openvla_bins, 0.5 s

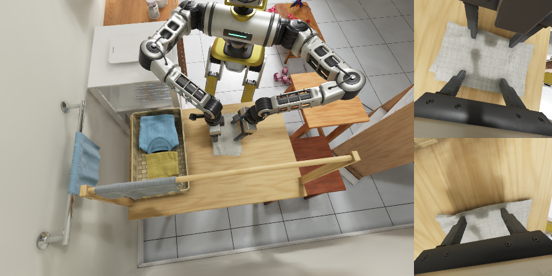R 34 -29 945, 7 38 92, -12 -91 39, 77. L 131 -35 948, -42 40 81, -12 -91 39, 77. Base. Camera 885, 0 -39 -92

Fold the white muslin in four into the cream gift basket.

128 132 138 128 128 128 178 128 132 137 128 128 128 178 128 128 128
